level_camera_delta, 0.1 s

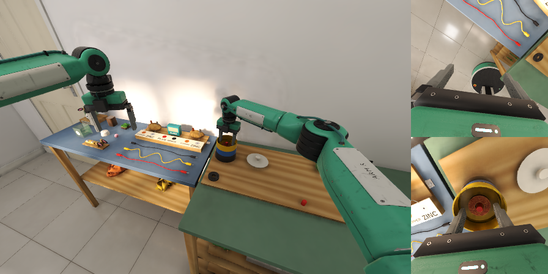R 114 473 655, 0 100 1, 87 0 -50, 61. L -314 273 460, 0 100 0, 100 0 9, 110. Base. Camera 587, 0 56 83, 100 0 0

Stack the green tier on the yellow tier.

R506453497500500500500 L500500500 B500500500
